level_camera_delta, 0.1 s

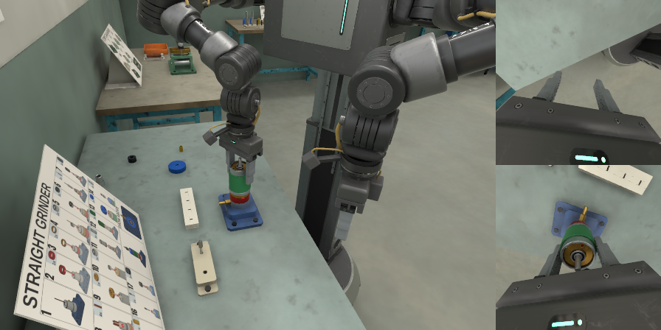R -12 477 672, 0 100 -1, -72 0 69, 58. L 199 426 445, 0 100 0, 39 0 92, 62. Base. Camera 607, 1 55 83, 100 -2 0

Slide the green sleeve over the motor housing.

R500500500500500500511 L500500500 B500500500
